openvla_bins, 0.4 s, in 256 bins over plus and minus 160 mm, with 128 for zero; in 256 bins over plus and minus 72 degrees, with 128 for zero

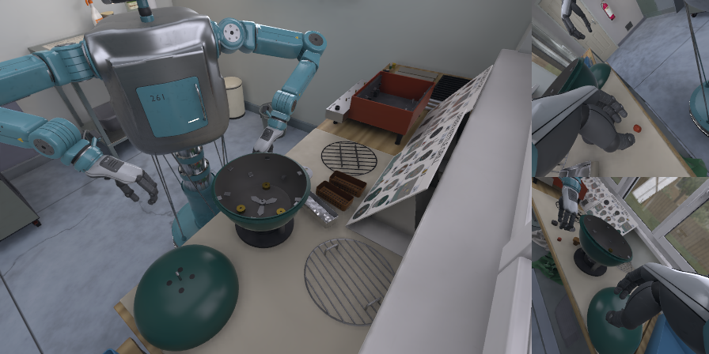R -314 53 683, 15 73 66, 97 3 -25, 33, tips 15 23 124, 23 71 125, 7 71 125. L -5 -49 957, 5 73 68, 62 -56 55, 32, tips 15 -23 124, 24 -70 125, 6 -70 125. Base. Camera 1492, -5 -73 -68

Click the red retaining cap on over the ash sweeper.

128 128 128 128 128 128 87 128 128 128 128 128 128 128 128 128 127 136 131 128 128 128 85 128 128 128 128 128 128 128 128 128 128 128 128
